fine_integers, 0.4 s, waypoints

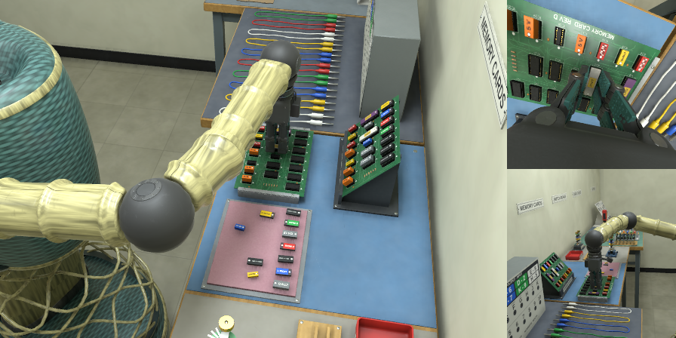R 488 400 45, 0 0 -100, -40 92 0, 20. Camera 989 -457 911, -40 60 -69, 83 55 0
48761,40038,4498,6446,-30744,-1,1989

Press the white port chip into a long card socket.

48692,40010,5287,6301,-30803,69,1989
